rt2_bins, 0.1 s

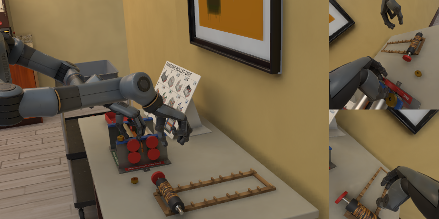R 656 -338 188, -1 -1 -100, 99 17 -1, 34, tips 17 21 124, 26 72 125, 6 72 124, -13 40 67. L 549 -96 130, 8 -4 -100, -92 39 -9, 30, tips 11 -25 122, 26 -72 124, 6 -72 124, -13 -40 66. Base. Camera 452 -1487 666, 15 94 -31, 98 -18 -8

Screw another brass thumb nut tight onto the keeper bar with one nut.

0 128 127 127 128 128 128 163 128 128 128 128 128 128 128 128 128 128 128 128 122 129 128 127 128 132 173 129 128 128 128 128 128 128 128 128 128 128 128 128 128 128
